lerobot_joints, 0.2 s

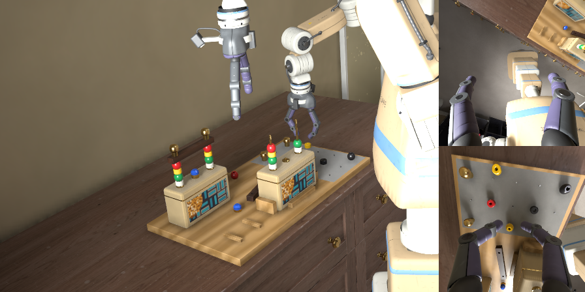R joints 115 69 -131 106 -72 -2 -31, 322 -494 123, 2 -10 -100, -91 40 -6, 31, tips 0 -24 146, 0 23 146. L joints 162 0 -145 83 -50 76 -105, 375 164 474, 0 0 -100, 0 -100 0, 126, tips 0 75 146, 0 -74 147. Torso joints 549. Base. Camera 158 1274 858, 22 -89 -39, -97 -19 -12
{"right_j1.pos": 114.9, "right_j2.pos": 68.8, "right_j3.pos": -131.4, "right_j4.pos": 106.2, "right_j5.pos": -72.1, "right_j6.pos": -2.2, "right_j7.pos": -31.1, "right_grip.pos": 25, "right_thumb_x.pos": 0.0, "right_thumb_y.pos": -24.2, "right_thumb_z.pos": 145.7, "right_index_x.pos": 0.0, "right_index_y.pos": 23.5, "right_index_z.pos": 146.1, "left_j1.pos": 161.7, "left_j2.pos": -0.4, "left_j3.pos": -144.6, "left_j4.pos": 83.1, "left_j5.pos": -49.6, "left_j6.pos": 76.1, "left_j7.pos": -104.8, "left_grip.pos": 100, "left_thumb_x.pos": 0.0, "left_thumb_y.pos": 74.6, "left_thumb_z.pos": 146.0, "left_index_x.pos": 0.0, "left_index_y.pos": -74.0, "left_index_z.pos": 146.6, "t1.pos": 549.1, "forward.pos": 0.0, "left.pos": 0.0, "turn_left.pos": 0.0}

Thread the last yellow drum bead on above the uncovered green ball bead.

{"right_j1.pos": 109.9, "right_j2.pos": 72.9, "right_j3.pos": -128.3, "right_j4.pos": 95.1, "right_j5.pos": -70.4, "right_j6.pos": 0.2, "right_j7.pos": -35.1, "right_grip.pos": 25, "right_thumb_x.pos": 0.0, "right_thumb_y.pos": -23.6, "right_thumb_z.pos": 145.7, "right_index_x.pos": 0.0, "right_index_y.pos": 23.6, "right_index_z.pos": 146.0, "left_j1.pos": 161.6, "left_j2.pos": -0.3, "left_j3.pos": -144.4, "left_j4.pos": 83.4, "left_j5.pos": -49.7, "left_j6.pos": 75.8, "left_j7.pos": -104.7, "left_grip.pos": 100, "left_thumb_x.pos": 0.0, "left_thumb_y.pos": 74.6, "left_thumb_z.pos": 146.0, "left_index_x.pos": 0.0, "left_index_y.pos": -74.0, "left_index_z.pos": 146.6, "t1.pos": 550.2, "forward.pos": 0.1, "left.pos": 0.0, "turn_left.pos": 0.0}
